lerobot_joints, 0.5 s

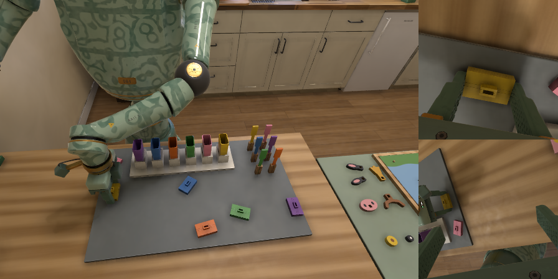R joints 26 38 0 122 118 -138 90, 427 -278 245, 30 37 -88, 0 -92 -39, 110. L joints 63 3 -82 61 89 -96 2, 479 -1 24, -1 -1 -100, -100 -8 1, 52. Torso joints 424. Base. Camera 850 251 626, -69 4 -72, 1 100 4
{"right_j1.pos": 25.6, "right_j2.pos": 38.1, "right_j3.pos": 0.1, "right_j4.pos": 121.9, "right_j5.pos": 118.2, "right_j6.pos": -138.3, "right_j7.pos": 90.1, "right_grip.pos": 100, "left_j1.pos": 62.5, "left_j2.pos": 2.7, "left_j3.pos": -82.3, "left_j4.pos": 60.9, "left_j5.pos": 89.4, "left_j6.pos": -95.8, "left_j7.pos": 2.4, "left_grip.pos": 48, "t1.pos": 424.0, "forward.pos": 0.0, "left.pos": 0.0, "turn_left.pos": 0.0}

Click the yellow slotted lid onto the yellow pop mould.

{"right_j1.pos": 25.6, "right_j2.pos": 38.1, "right_j3.pos": 0.0, "right_j4.pos": 122.0, "right_j5.pos": 118.2, "right_j6.pos": -138.3, "right_j7.pos": 90.2, "right_grip.pos": 100, "left_j1.pos": 65.8, "left_j2.pos": 7.9, "left_j3.pos": -81.2, "left_j4.pos": 71.5, "left_j5.pos": 95.2, "left_j6.pos": -102.4, "left_j7.pos": 9.2, "left_grip.pos": 42, "t1.pos": 424.0, "forward.pos": 0.0, "left.pos": 0.0, "turn_left.pos": 0.0}
